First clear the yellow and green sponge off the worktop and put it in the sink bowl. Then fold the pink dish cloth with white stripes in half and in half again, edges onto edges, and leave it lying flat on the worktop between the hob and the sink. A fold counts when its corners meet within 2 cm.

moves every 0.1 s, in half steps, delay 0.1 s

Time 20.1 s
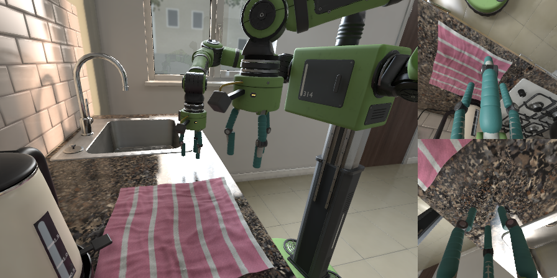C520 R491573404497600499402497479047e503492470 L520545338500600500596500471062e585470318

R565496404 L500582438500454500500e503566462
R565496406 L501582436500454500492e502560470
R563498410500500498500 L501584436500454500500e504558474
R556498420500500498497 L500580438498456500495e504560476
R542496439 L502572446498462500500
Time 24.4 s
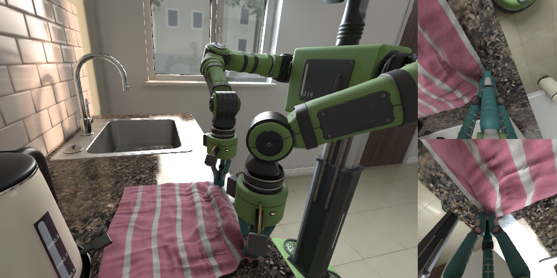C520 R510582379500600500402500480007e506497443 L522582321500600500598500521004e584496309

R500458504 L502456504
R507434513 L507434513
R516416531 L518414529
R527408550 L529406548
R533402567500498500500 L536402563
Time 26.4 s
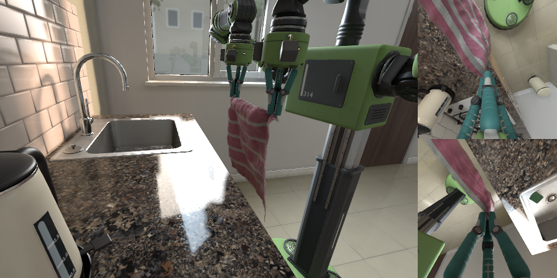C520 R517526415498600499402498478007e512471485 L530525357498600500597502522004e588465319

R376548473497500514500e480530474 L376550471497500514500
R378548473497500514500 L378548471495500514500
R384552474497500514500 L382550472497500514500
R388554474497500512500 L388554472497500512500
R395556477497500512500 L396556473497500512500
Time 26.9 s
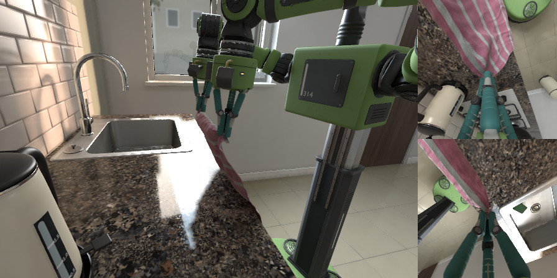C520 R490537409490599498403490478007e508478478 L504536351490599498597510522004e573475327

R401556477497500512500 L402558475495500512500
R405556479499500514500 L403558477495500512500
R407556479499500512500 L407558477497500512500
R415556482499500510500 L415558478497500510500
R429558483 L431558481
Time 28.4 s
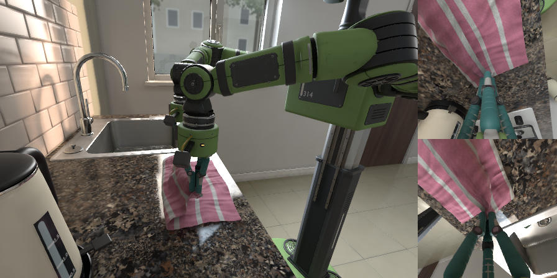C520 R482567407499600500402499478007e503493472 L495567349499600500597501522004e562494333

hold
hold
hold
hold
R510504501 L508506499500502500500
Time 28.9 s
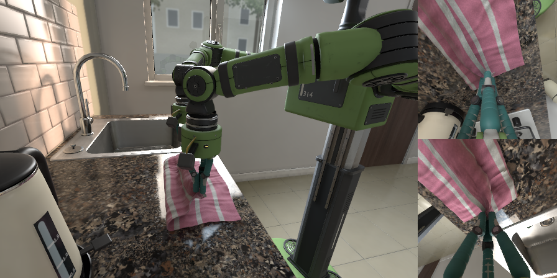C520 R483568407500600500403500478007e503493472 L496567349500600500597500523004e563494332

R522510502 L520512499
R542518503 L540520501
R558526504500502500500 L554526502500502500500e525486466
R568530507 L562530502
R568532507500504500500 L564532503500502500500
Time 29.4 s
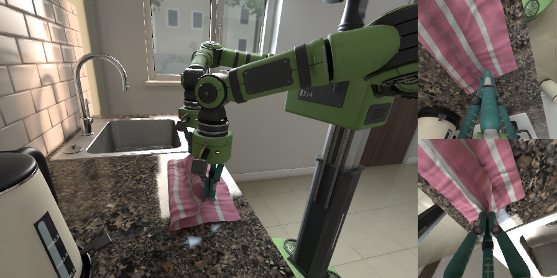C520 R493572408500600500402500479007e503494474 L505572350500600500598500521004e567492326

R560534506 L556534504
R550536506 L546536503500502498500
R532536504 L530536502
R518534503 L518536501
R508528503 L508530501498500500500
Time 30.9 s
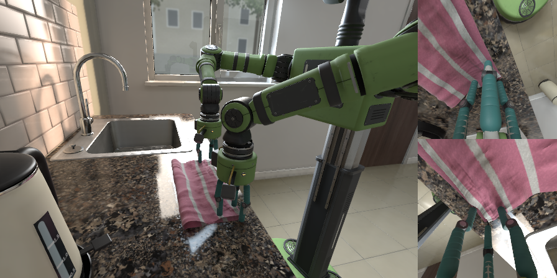C520 R502579413500600500402500480046e503495478 L516579347500600500598500520046e573493319

R500436498 L500436502
R500456500 L502454502
L500480500
hold
hold
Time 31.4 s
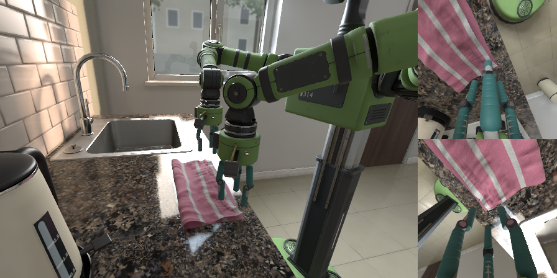C520 R502570413500600500402500480046e504492479 L516570347500600500598500520046e575488319

hold
R488500497 L497500520
R472500494500498500496 L491500541
R447500488 L482500577
R429502485500498500496 L475502602500498500497
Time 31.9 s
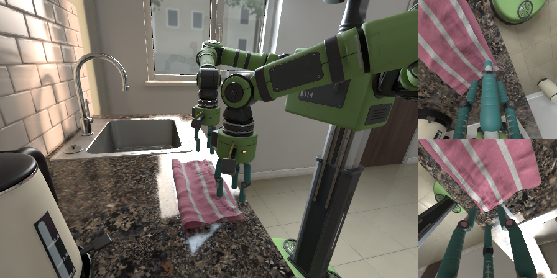C520 R498570412500600500402500479042e504492478 L514570353500600500598500520046e572488322

R415502482500498502500e494508470 L471502622
R411502482e495506464 L469502628
R413502480500496502500 L471502628500498500500
R417502482500496500497 L471502626500498500497
R431502483 L471500626
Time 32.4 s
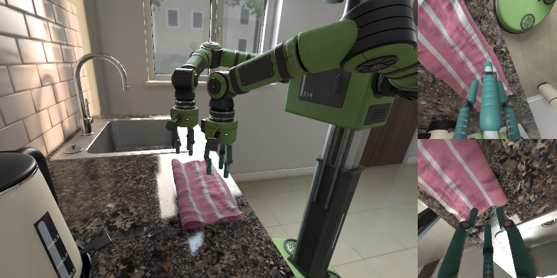C520 R479571407500600500403500477036e503495470 L508570381500600499598500522040e559490340

R449502488 L471500628502498500500
R472502494 L471502628
L473502622
L479502599500498502500
L485500571500498502497
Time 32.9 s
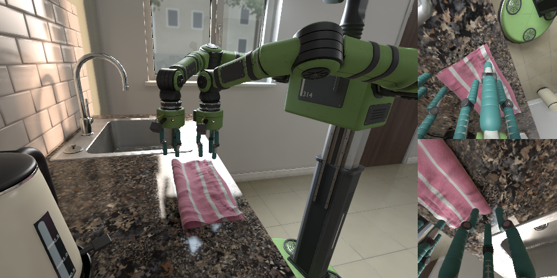C520 R472571406501600500403501477036e502496466 L501571408501600500597499523040e552495364

L491500537
hold
hold
hold
hold
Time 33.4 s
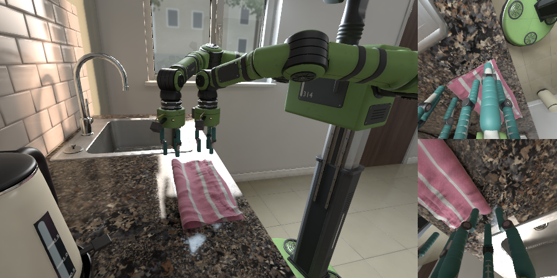C520 R472571406500600500403500477036e502496466 L500571413500600500597500524037e551496369

hold
R500510498 L498510500
R498522496 L498520498
R498536494 L498536498
R496544494 L496544498
R498544496 L498546500
R498540498 L498538500
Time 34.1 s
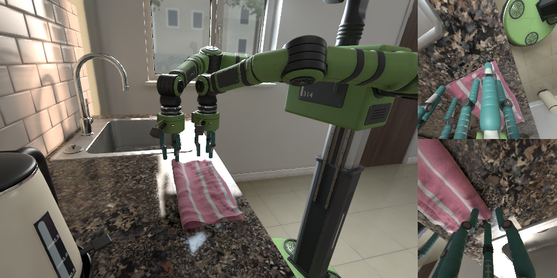C520 R472577405500600500403500477036e502500464 L500577413500600500597500524037e551501369

R500528500 L500526500
R500518500500500502494 L500518498500500500495
R502510498 L500510496
R506506496500500500493 L500506494500500500490
R508506497 L499504492
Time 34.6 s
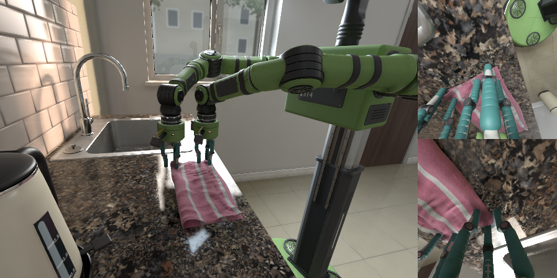C520 R472582405499600500403499477028e502502464 L500582412500600500597500523029e551503370

R506506496500500498495 L499504492500500500496
R508506497 L499504492
R508506499502500500480 L499504492500500500491
R508506497 L499506490500500500491
R506506496 L499506492500500500495
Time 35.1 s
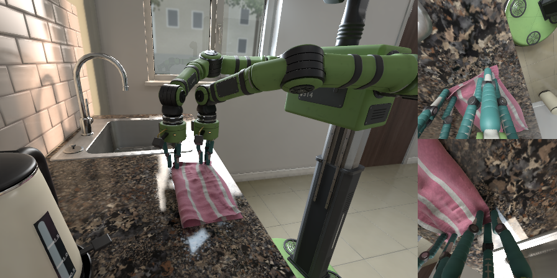C520 R474582404500600500403500477005e502502463 L500582411500600500597501523011e551503368

R506506496 L499506490500500498494
R508506497 L499506492500500498495
R506506496 L498506494
hold
hold
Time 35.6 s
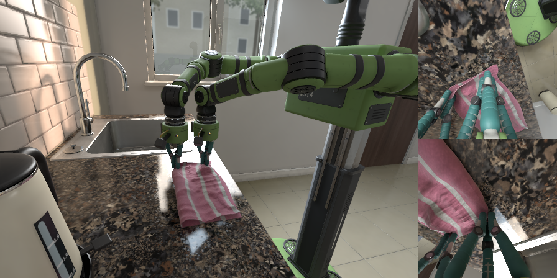C520 R475582403500600500403500477005e502502463 L500582410500600500597500523005e551503368

L498506496
hold
L498504494
R502496496 L501496492502500500500
R503486490 L501484486
R505472484 L501470482506500502500
R505462480 L503460480508500503500
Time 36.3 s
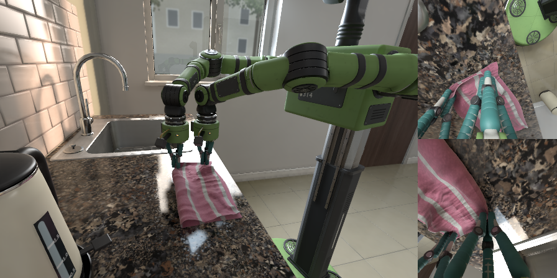C520 R476580402500600501403500477004e502501462 L500580408500600501597500523005e551501364

R505460482 L505460482508500503500
R505466484 L507466486506500500500
R501480490 L503480492
L500492496
hold
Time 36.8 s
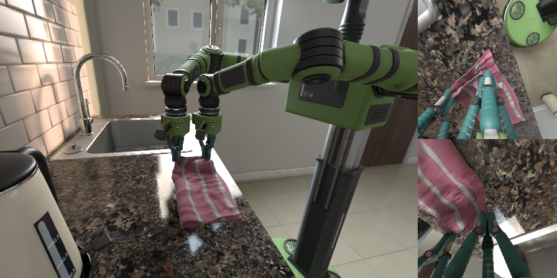C520 R476574399500600501403500477004e502498461 L501574405499600506597500523005e552496358

hold
hold
R499510508 L499510508498500500500
R497520516 L499522516494500500500
R494532524 L496534524492500497500
R492536526 L496540526490500497500
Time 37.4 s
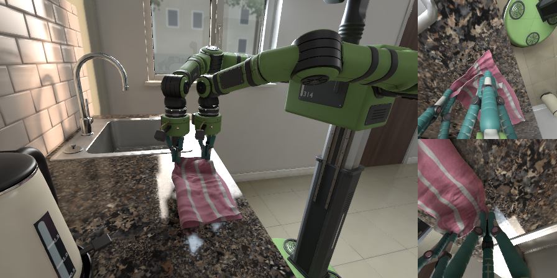C520 R476576400500600501403500477004e502500462 L500576406499600504597500523005e551498362

R495534518 L497536518
R497526508e500508502 L499528510496500500514
R498514498e500500494 L500514504
R494506496 L501506508500500500523
R492502497 L503500512
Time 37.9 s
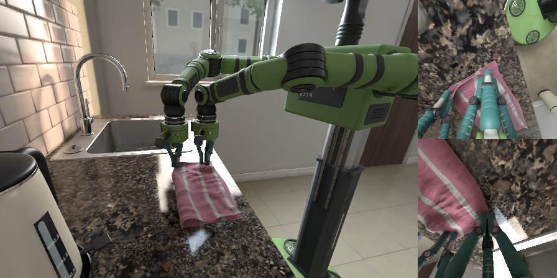C520 R475582403500600501403500477004e502501462 L500582410500600500597500523024e551502368

R492502499 L501500512500500500511
R492500499 L501500512
R494500498 L499500508
L500486504
R498502498 L500470498
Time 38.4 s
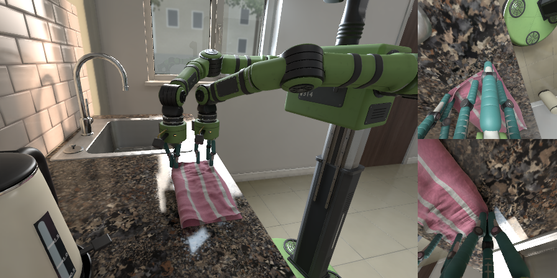C520 R474582403500600501403500477004e502502462 L500582412500600500597500523042e551502369

L500458494
L502458494
L502472496
hold
hold
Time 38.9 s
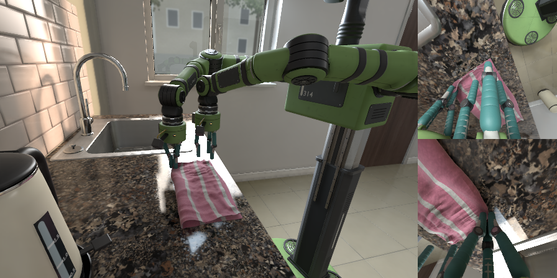C520 R473582402500600501403500477004e502502462 L501574411500600500597500523042e551497367

L498500500
hold
hold
L496512496
L495524492
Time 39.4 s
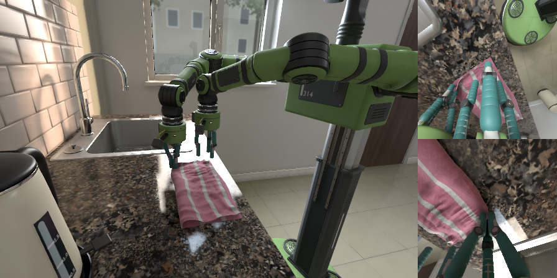C520 R473582402500600501403500477004e502502462 L500574411500600500597500523042e551498367

L493536489
L493538491
L494534496
L496526498500500500492
R502500500 L498514496
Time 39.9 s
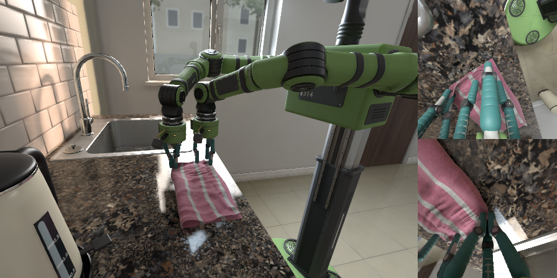C520 R473582402500600501403500477004e502502462 L499581410500600500597500523042e551503368

R504500500 L500506494500500500485
R506502500 L501504492
R504502498 L499504492500500500490
R504502498 L499504490500500500490
R504500498 L499504490500500500491
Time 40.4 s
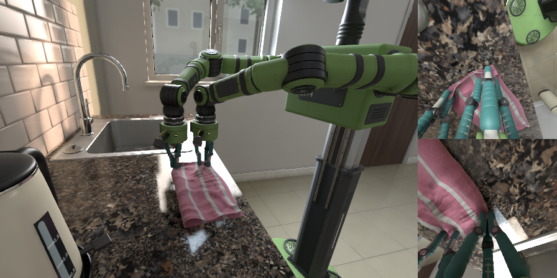C520 R474582402500600501403500477004e502501462 L499582408500600500597500523017e551503367

R506500498 L499506490500500500492
R506502500 L499508490500500500492
R504502500 L499506492500500500495
R504502500 L499506490500500500495
hold
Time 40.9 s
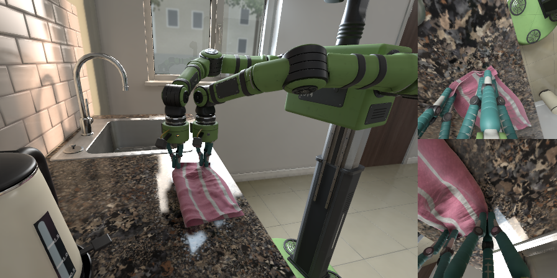C520 R476582402500600501403500477004e502501462 L499582407500600500597500523007e551503366

L498506494
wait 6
R498502498
hold
hold
R498494494 L501496492
R501484488 L501484488504500500500
R504464478498500500500 L504464478508498503500
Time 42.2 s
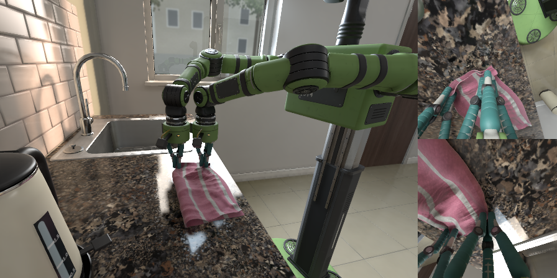C520 R476581402500600500403500477004e502501462 L499582406500600500597500523007e551502364

R508446467 L508444469514498503500
R516428451496500500500 L515428453520500505500
R521420437494500500500 L522422441526500506500
R524416421492500497500 L525422428531500508500
R526418414490500497500 L526426418536500507500
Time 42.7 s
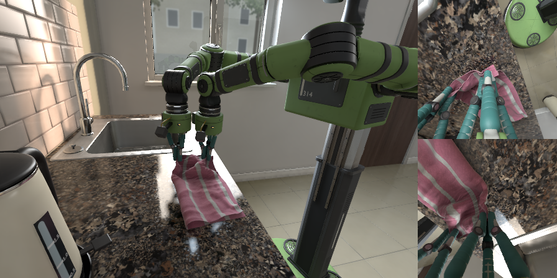C520 R479568393500600498403500477004e503494456 L502568397496599514597501524007e557492343

R529430404486500495500 L526438410539500509500
R529446402484500497500 L529452406541500509500
R529474402484500497500 L531478406541500509500
R529498406484500497500 L528496410540500507500
R522512423486500497500 L523512427532502506500
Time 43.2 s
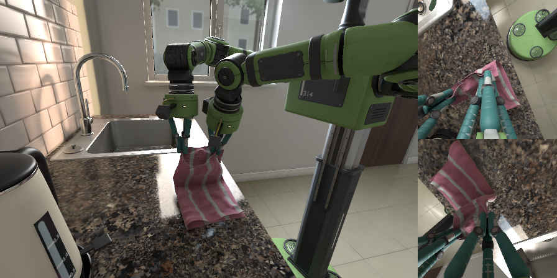C520 R485555371503599487403500477004e507493443 L508557377489590543597501524006e576496316

R514514445488500497500 L516514449522502504500
R506510474 L508510476512500503500
hold
L500500502
R500500500
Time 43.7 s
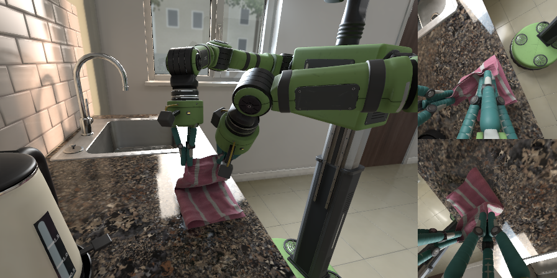C520 R488557362505598481403500477004e508495439 L511559368486583554597500524006e583502310

hold
hold
hold
hold
hold
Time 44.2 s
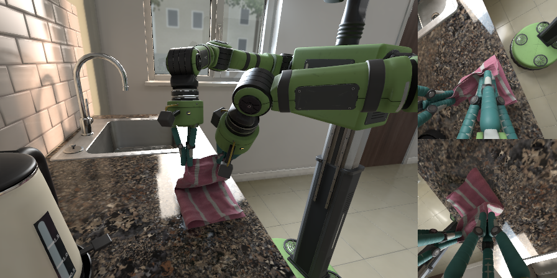C520 R488557362505598481403500477004e508495438 L511559368486583554597500524006e582502310

hold
hold
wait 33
R501508492498498500500 L503506492
R503516482 L505514484
R508532467496496500500 L508528471500496500500
